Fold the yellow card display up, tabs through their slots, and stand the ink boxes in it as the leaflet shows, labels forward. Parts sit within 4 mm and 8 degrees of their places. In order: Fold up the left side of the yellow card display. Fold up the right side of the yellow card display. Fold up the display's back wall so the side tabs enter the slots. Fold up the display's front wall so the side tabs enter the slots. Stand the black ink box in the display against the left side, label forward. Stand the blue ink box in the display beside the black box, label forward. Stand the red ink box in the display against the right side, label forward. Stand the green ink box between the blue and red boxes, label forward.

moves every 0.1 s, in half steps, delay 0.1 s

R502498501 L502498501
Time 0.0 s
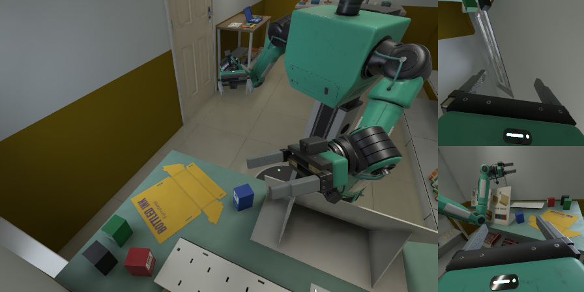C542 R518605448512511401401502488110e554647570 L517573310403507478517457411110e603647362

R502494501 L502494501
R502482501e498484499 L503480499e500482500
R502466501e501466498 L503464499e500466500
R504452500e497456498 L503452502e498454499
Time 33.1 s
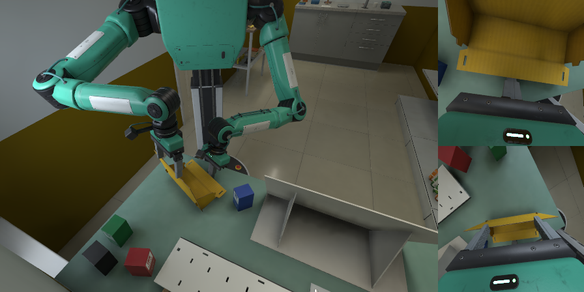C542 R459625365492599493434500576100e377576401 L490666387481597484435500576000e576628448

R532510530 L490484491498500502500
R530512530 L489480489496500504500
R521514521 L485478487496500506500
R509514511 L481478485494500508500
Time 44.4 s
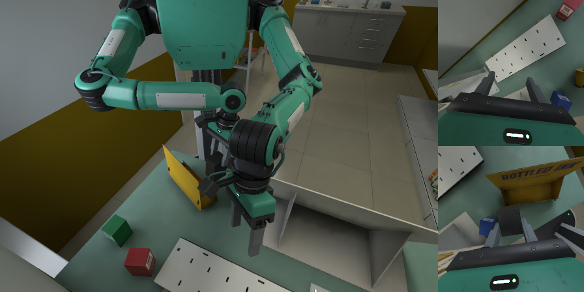C542 R498626372482597484434500575044e416571389 L512612301494594467464529589071e559574400

hold
hold
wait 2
R498496504
hold
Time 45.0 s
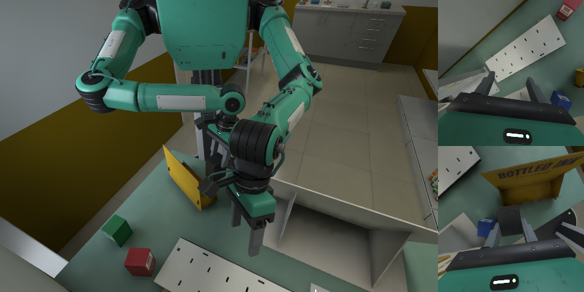C542 R498629373482597485436500577044e416572389 L512612301494594467464529589071e559574400

R498498502
hold
hold
R486502493
R471508482502500498500
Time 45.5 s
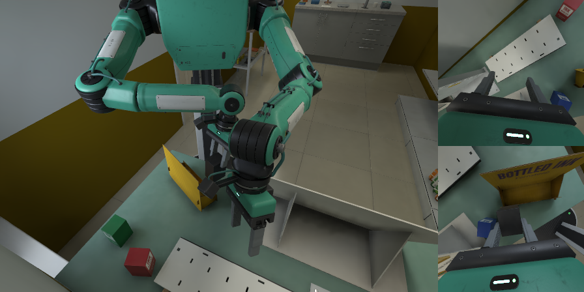C542 R498629373482597485436500577044e416572389 L512612301494594467464529589071e559574400

R456516472504500494500
R446522465504500492500
R452536467502502494500
R467548476
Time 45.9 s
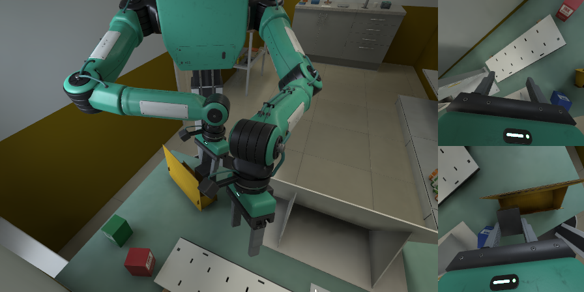C542 R488633366486598487436500577044e406573391 L512612301494594467464529589071e559574400

R487554489500500498500
R498554496
R502546500
R502534502
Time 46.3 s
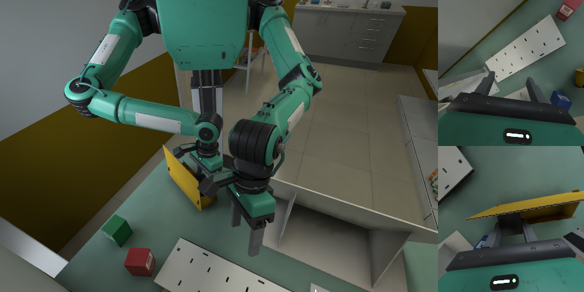C542 R485646363487598488436501577044e403578393 L512612301494594467464529589071e559574400

R502516502
hold
hold
R502506500
R504514498
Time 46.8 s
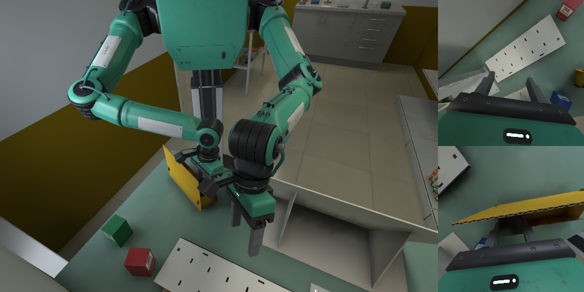C542 R486649363487598488436501577044e404581394 L512612301494594467464529589071e559574400

R502510498
R500502500500500500512
hold
R500500502500500500500
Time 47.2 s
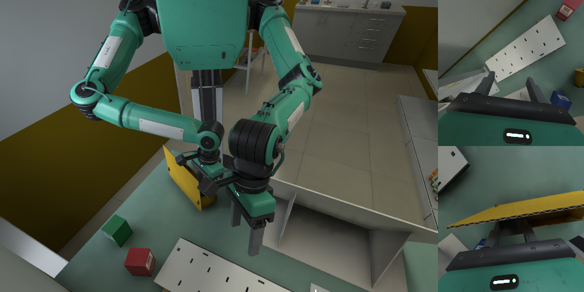C542 R486651362487598488436501577053e405582394 L512612301494594467464529589071e559574400

hold
R500494502500500500503
R502478504
R504454504500498500505
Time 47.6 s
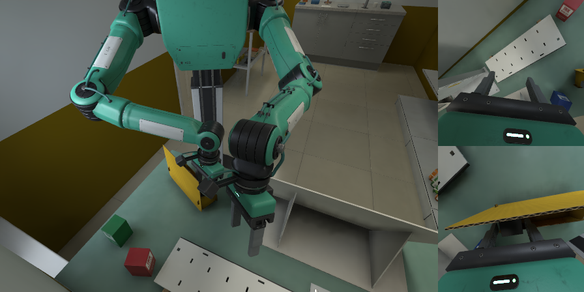C542 R486651362487598489436501577059e405582394 L512612301494594467464529589071e559574400

R510424505502486498500
R516402501504470498507
R516390493506450498500
R513390481508434496514
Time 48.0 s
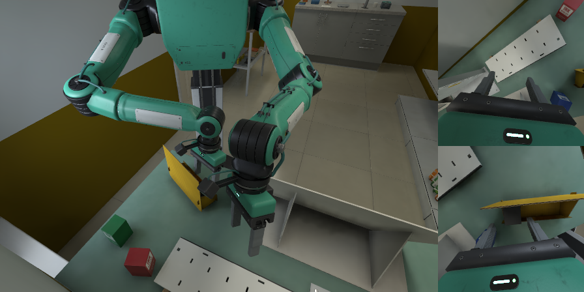C542 R488637363489599488428500569071e404574391 L512612301494594467464529589071e559574400

R495410454510422497500
R474438428508416496507
R457470415506410494500
R445498413504406492500
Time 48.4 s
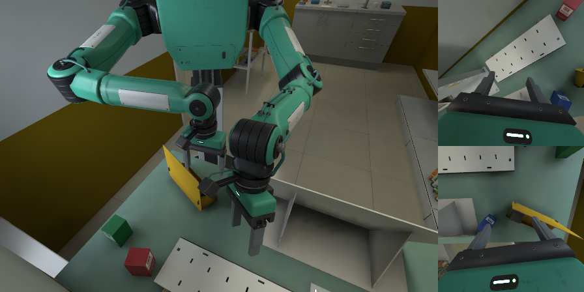C542 R488619355496599491404499528092e401562389 L512612301494594467464529589071e559574400

R441518415500406492500
R440528419497404490500
R440534423495406490500
R440540425492408492500
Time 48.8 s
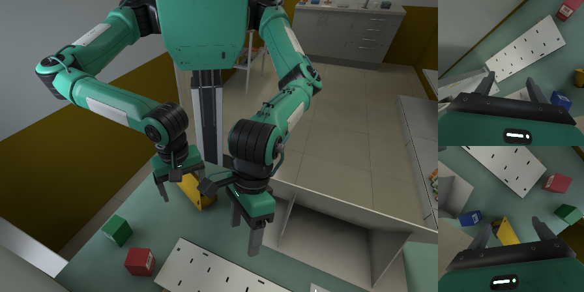C542 R475620334509599495413505452092e394562391 L512612301494594467464529589071e559574400

R438546424490412491500 L489502511
R436550424489416489500 L475506525502500500507
R438552428486428491500 L455512548506500500500
R443548437488440493500 L438516571510500503514
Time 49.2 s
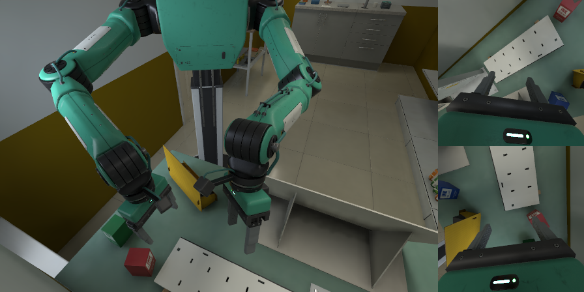C542 R461630316519598498461506408092e394566392 L509613303494594467464529589072e559576401

R457538454492458496500 L435516593514500503500
R473522472494476498500 L448512607518500501505e501530512
R487510489496488500500 L474518615522500501500e519534517
R498502500 L504528616524502501500
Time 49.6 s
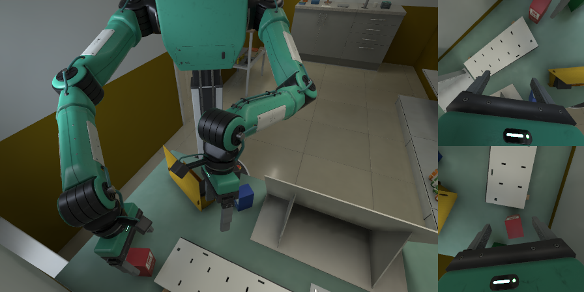C542 R451639305524597499493501400092e401570391 L496616321493597476463520591091e560583404

L530546610522502501500
L549558597518500501500
L558568579516500501500
L558572565512500501500
